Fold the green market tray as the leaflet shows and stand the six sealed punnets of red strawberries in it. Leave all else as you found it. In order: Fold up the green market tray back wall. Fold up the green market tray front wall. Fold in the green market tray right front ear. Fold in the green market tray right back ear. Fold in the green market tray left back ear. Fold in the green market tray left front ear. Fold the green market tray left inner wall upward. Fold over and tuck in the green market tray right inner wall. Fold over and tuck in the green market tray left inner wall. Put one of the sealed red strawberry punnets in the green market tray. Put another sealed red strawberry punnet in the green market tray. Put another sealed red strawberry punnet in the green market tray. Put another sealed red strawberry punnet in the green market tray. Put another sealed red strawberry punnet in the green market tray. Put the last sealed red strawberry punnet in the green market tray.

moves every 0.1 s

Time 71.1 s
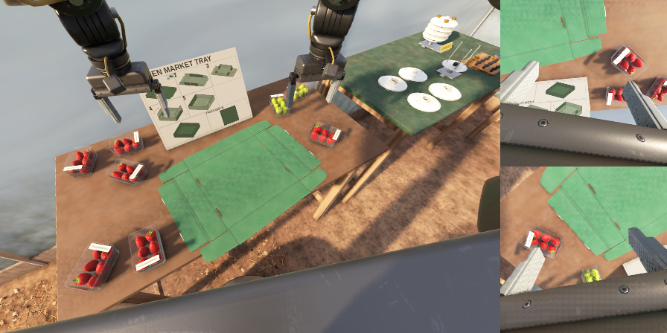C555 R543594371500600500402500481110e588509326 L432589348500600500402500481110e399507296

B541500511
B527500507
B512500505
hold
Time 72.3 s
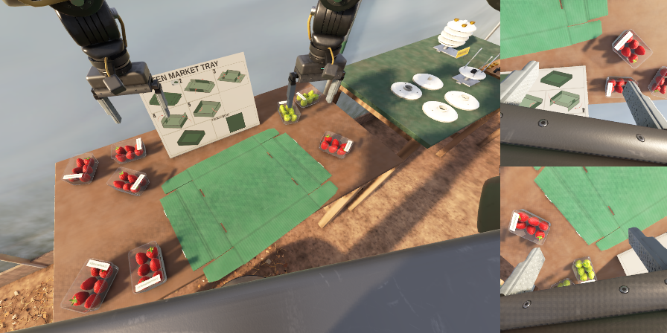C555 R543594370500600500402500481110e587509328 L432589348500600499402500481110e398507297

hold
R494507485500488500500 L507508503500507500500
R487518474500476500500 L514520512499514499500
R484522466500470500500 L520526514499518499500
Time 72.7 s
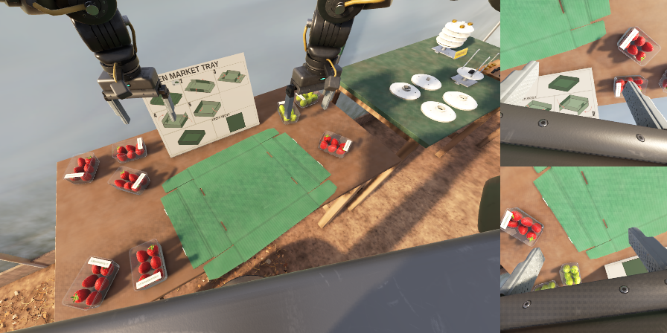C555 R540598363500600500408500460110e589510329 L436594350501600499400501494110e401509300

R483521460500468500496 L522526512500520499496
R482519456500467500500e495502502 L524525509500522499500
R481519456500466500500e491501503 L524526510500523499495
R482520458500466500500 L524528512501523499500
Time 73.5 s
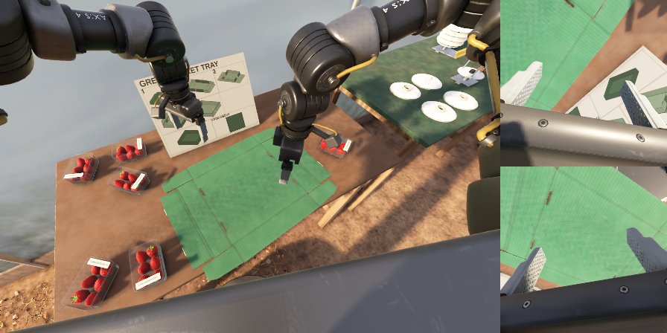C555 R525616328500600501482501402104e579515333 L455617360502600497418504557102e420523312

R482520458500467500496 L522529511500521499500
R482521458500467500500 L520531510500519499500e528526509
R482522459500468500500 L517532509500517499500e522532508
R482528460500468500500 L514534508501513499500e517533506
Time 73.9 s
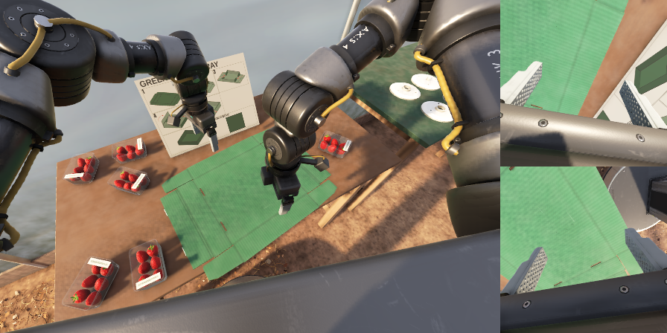C555 R517625310500600501530501405102e562520337 L464630365503600496436505577102e432534316

R484533464500471500500 L510533506501510500500e513531505
R488538472500478500500 L506531503500506500500e511530504
R492540482500486500500 L504527502500503500500e509527503
R497538490500492500500 L502524501500502500500
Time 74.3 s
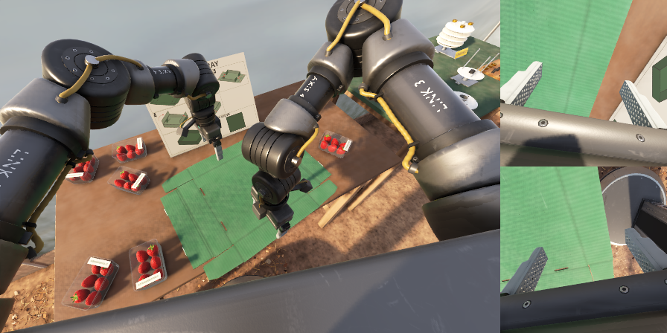C555 R513641300500600501556501417102e546536339 L466642366503600496442505582102e438546317

R499530497 L501519501
R500518499 L501512500
R500506500500500500500
hold
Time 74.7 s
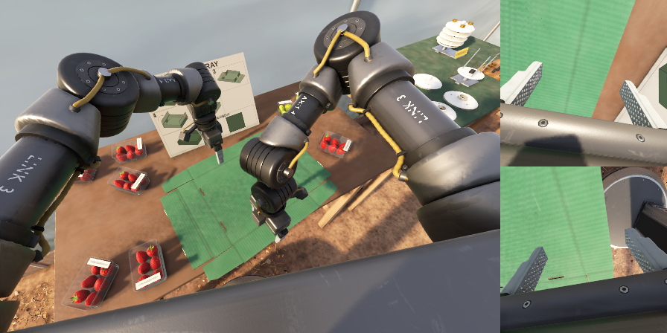C555 R513648300500600501557501418102e544545339 L466647366503600496443505582102e439551317

R500499499
hold
hold
hold
R500499501 L499500501
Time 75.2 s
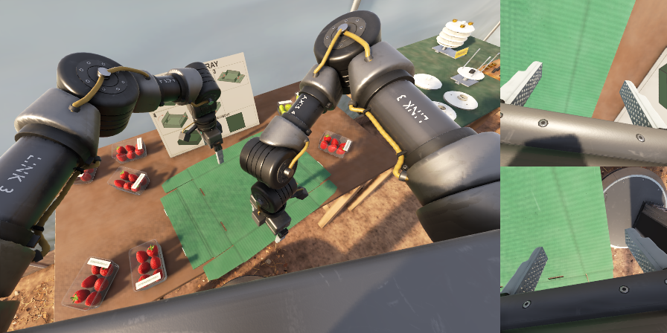C555 R513648299500600501557501418102e544545339 L466647366503600496443505582102e439551317

hold
L500500500
hold
hold
R500512500 L500512501
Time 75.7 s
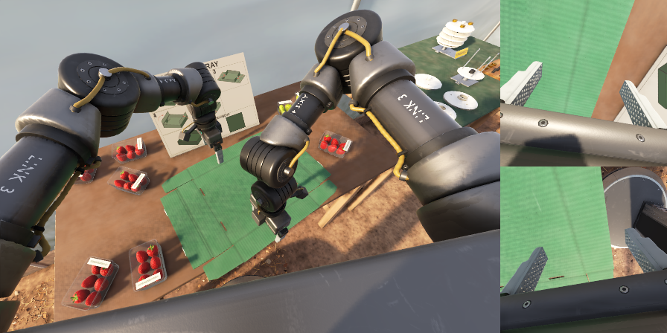C555 R513648300500600501557501418102e544544340 L466647367503600496443505582102e440551317

R499524501499500500500 L500524501e508525498
R500530501 L501531501
R501529502 L500530502
R500525500 L500526501
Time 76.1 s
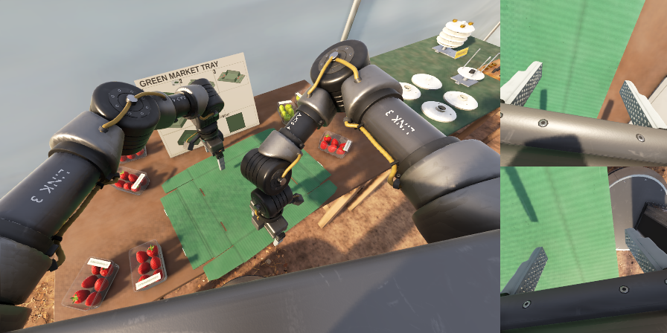C555 R513660300500600500557500418102e545555339 L466660367503600496443505582102e444562316

R500520499 L500521500
R499514499e499511499 L501515499
R500510500 L500511499
R500507500 L499506501
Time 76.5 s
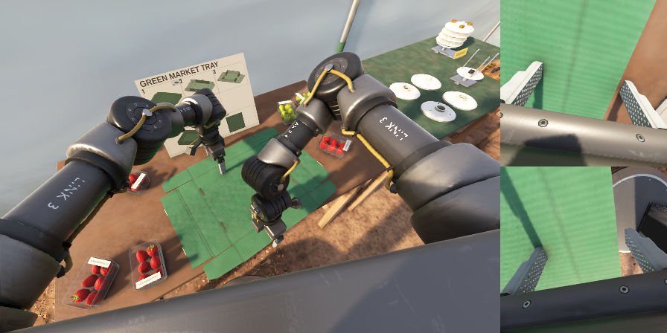C555 R513665301499600502557502418102e545561340 L466664368502600497443504582101e447568316

hold
hold
hold
R498503503 L501503497
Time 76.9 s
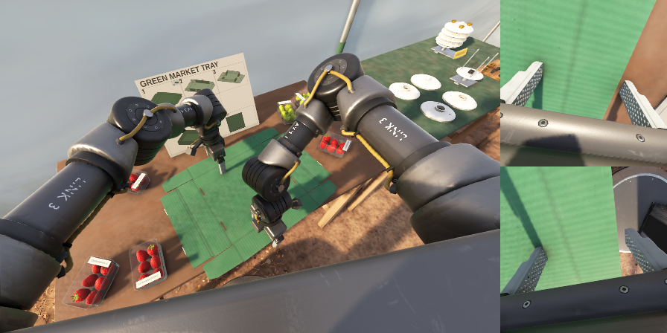C555 R512665301498600503557503418102e545561340 L466665368502600498443503582101e447568316

R496502505 L503501495
R495504507499500499500 L505501493
R495505507501500500500 L506501491498500498497
R496506507 L506501491
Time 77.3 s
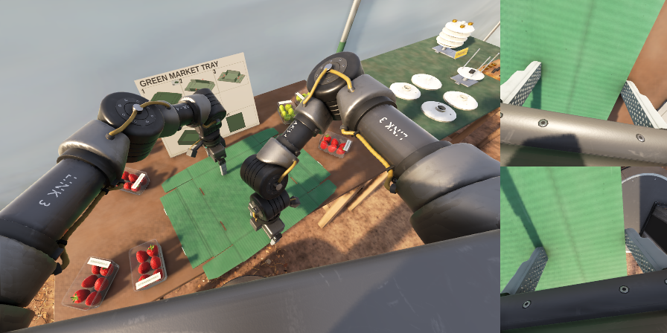C555 R511665302498600504557504418103e545560339 L467664366502600498443503582103e445566316

R496505506499500500500 L506501490
R496505507 L507499491
L507497491
R496505507500500500497 L508495491
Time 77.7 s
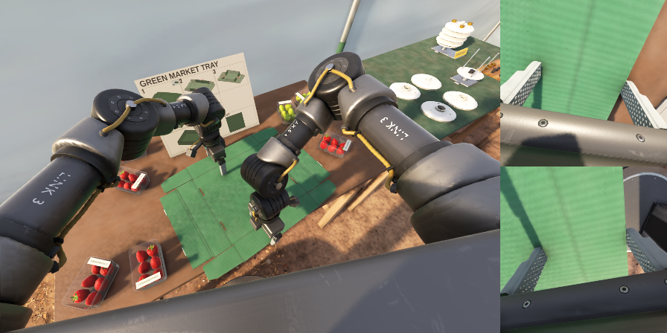C555 R511665303498600503557504418104e545561340 L467663366502600499442502582104e443565316

L508493491497500498506
L508492490
L509492490
L509492489
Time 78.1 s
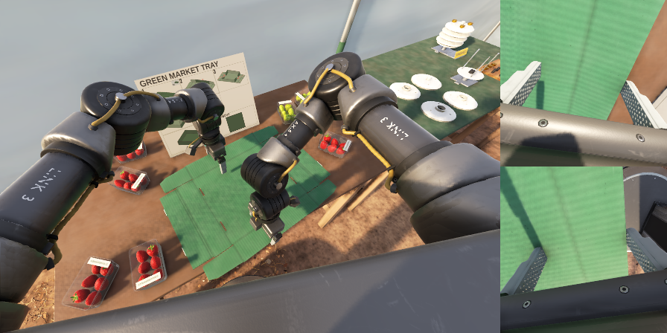C555 R511665303498600503558504418103e546561340 L467659365501600499442501582104e440562317

L509492489
L509493489496501498500
R497505506 L508496490
R498505503 L504503497
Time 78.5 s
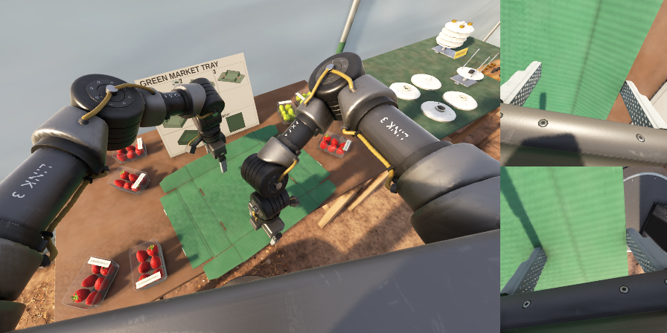C555 R511665303498600503557504418104e546561340 L468656364501600499442502582103e439559318

R501505500 L499511504
R502505498 L497515507
R503505497499500499507 L497515507
R503505497499500499500 L499512504500500500510
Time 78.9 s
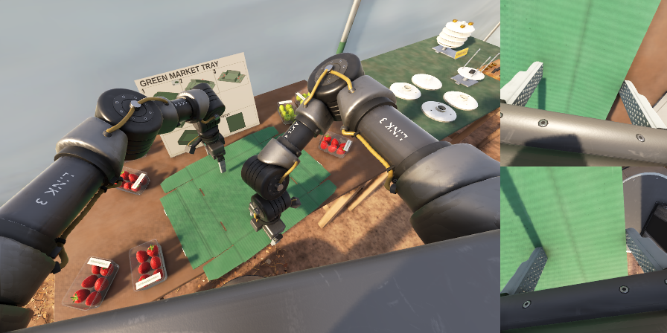C555 R511665302497600504557505418102e545561339 L467662367503600496443505582100e445565316

L500509501
L503505496
R502504498 L504500494500500500495
L504494494
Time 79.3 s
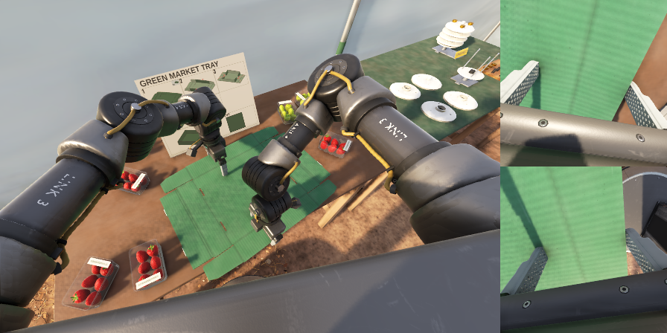C555 R512665302496600505557506418102e546561339 L468663365503600496443505582108e445566316

L504490494
L508487489
L510484487499501500488
L511485485
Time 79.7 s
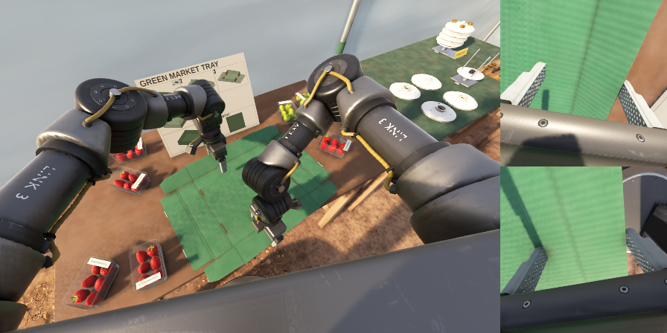C555 R512665301497600504558505418102e545561339 L469657363502600498443503582093e440561317

L514488482498500499482
L515492481498500498500e492489502
L515497479497501498485
L513500481
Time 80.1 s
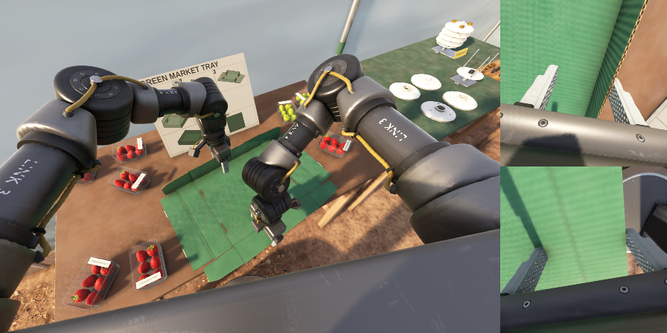C555 R512665302497600504558505418102e545561340 L474653357502600497443504582065e436555318

L513503483
L513509483
L513514483
L511517485
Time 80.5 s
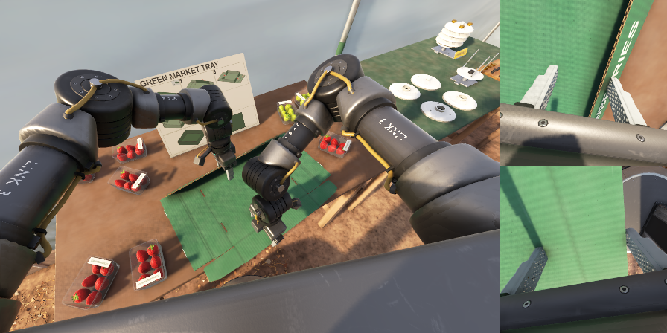C555 R512665302497600504558505418102e545562340 L478656351502600497443504582064e435557318

L506515491
L499502502
L493493511498500499500
L487496520500500500500
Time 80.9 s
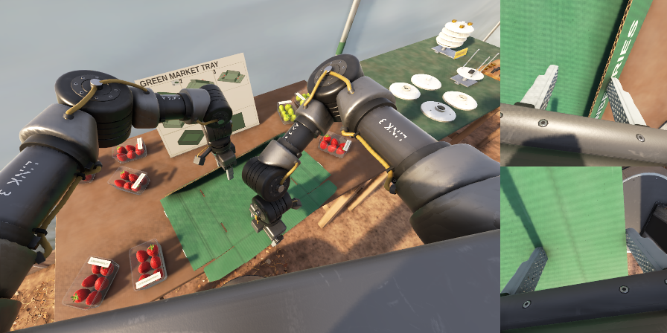C555 R512665302497600504558505418102e545561340 L477654353502600497442503582064e435557318

L484506523502500501500
L488518516502500502500
L495524508
L499522502501501501500
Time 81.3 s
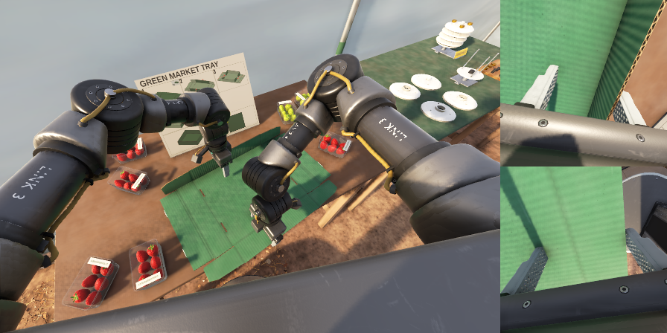C555 R512665302497600504557505418102e545561340 L473661358500600500442500582064e438561317

L500516500
L500512499500500500500
L501510499
hold
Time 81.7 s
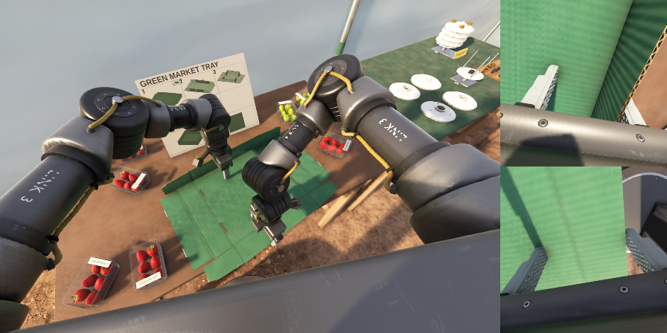C555 R512665302497600504557505418102e545562340 L473664358500600500443500582064e439564317

hold
R500502501499500499500
R499500502500500500500 L501507499
R498500504 L503507497
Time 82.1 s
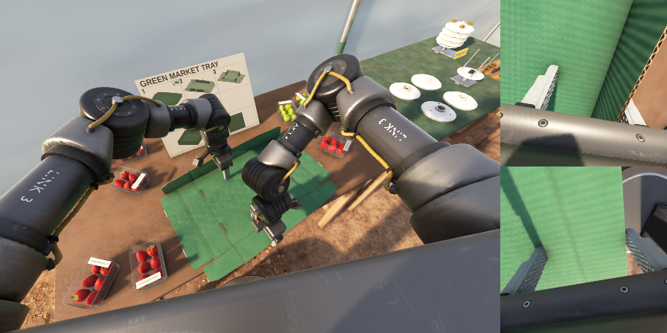C555 R512665302497600504557505418102e545561340 L473664358500600500443500582063e439564317

R496500507 L504506495
R495501509 L506507493
R494501510 L507507491
R494499510
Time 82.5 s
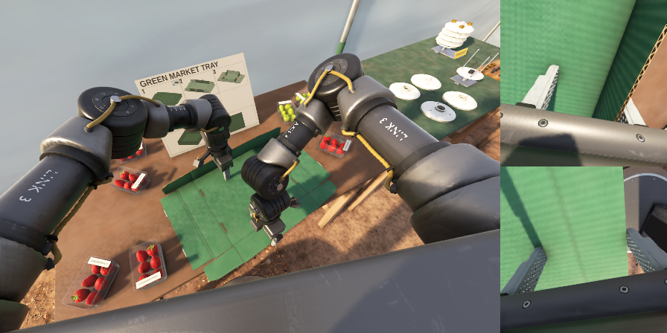C555 R511665302498600503558504418104e545561340 L473664357499600501442499582063e438564317

R494497510
R494493510
R494490510
R494489511
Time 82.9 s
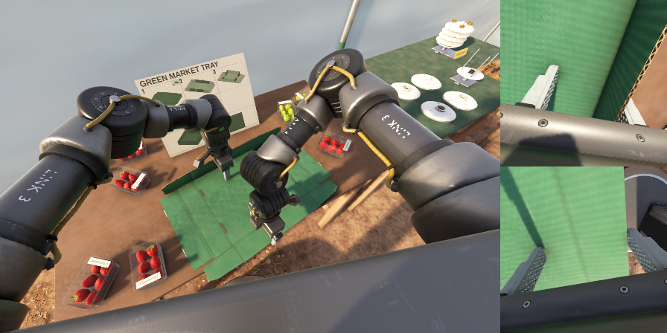C555 R511662302499600502558502418105e545559340 L473664357499600501442499582063e438564317

R493490511
R493490512
R492489512503501502500e498487500
R492490513e497485500
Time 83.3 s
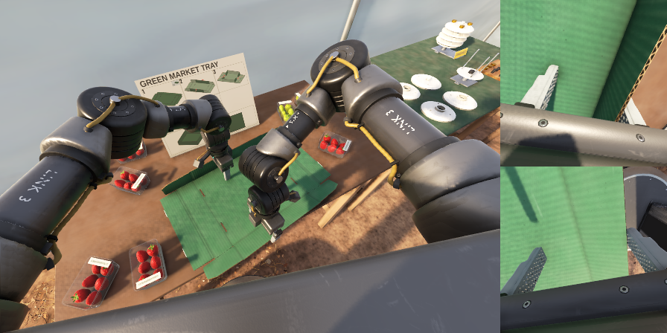C555 R511659303499600502558502418105e545556340 L473664357499600501442498582064e438564317

R493492512e498489499
R497499505 L504507496
R502507497 L502507499
R505513493 L500507501
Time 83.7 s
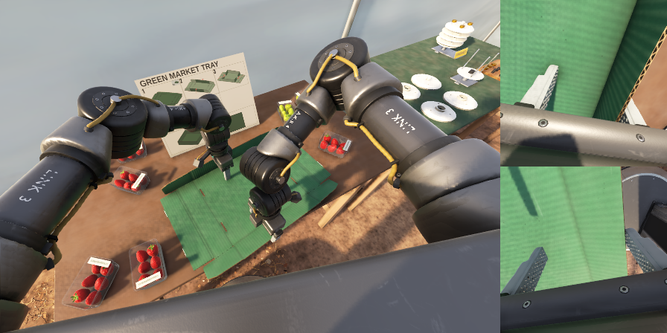C555 R511659303497600504557505418101e545554340 L473664357500600500443500582064e438564317

R505514493 L499507502
R503512497
R500510501
R497505505
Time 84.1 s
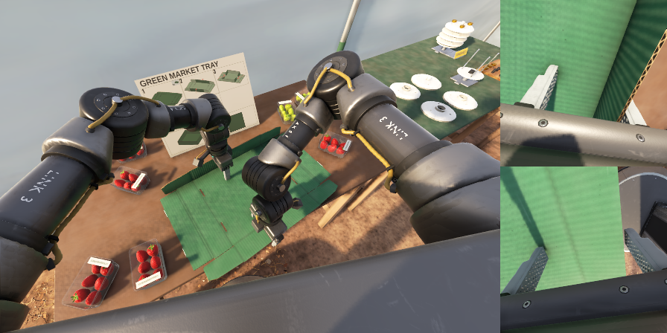C555 R512664301497600505557505418101e545560340 L473664357501600499443501582064e439564317

R496500507
R495495508
R495490509 L499506502
R493486512
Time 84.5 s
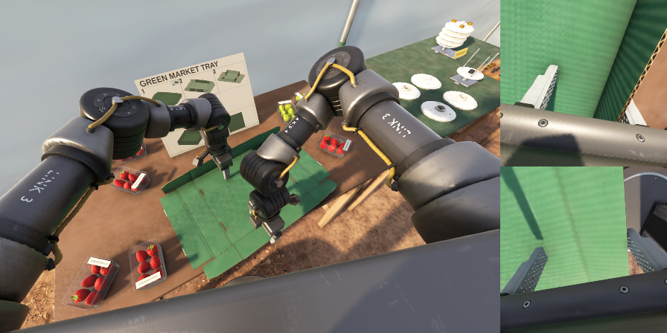C555 R511661304498600504557505418102e545558340 L473664358501600499443501582064e439564317

R491484514501500501488
R490484516
R489485517501500501472
R486489521
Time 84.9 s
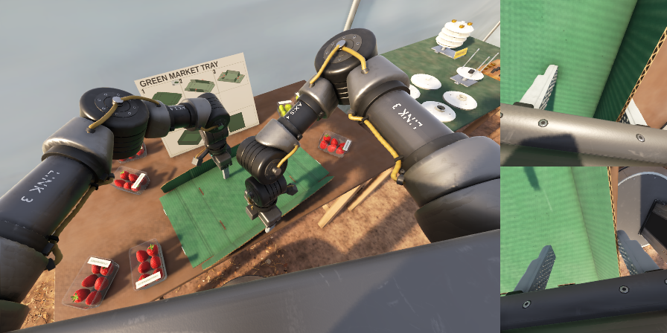C555 R508654308497600503558504418077e546551341 L472664359500600500442500582065e439565317

R485494522502501501485
R486498521e497494500
R488502519e496495499
R488507518e497502499 Le502501500
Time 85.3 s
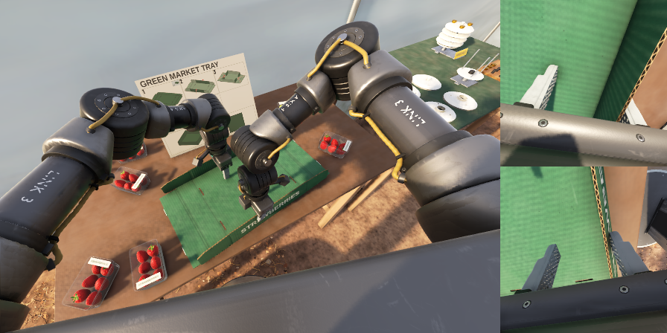C555 R503654315498600503557504418065e545548341 L473664358500600501442499582065e439564317

R489512518
R490515515
R493515511
R496511506
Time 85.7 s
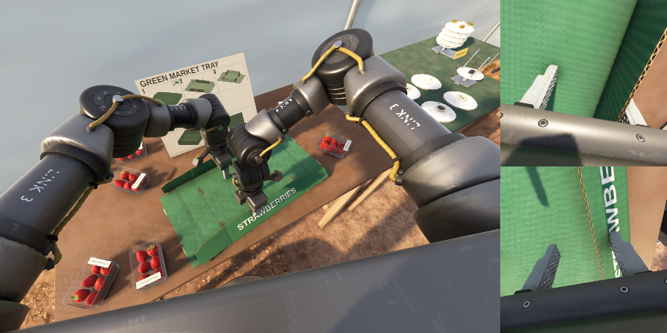C555 R500657319498600503557503418066e544551340 L472664359500600501442500582065e439563317

hold
hold
R498508504
hold
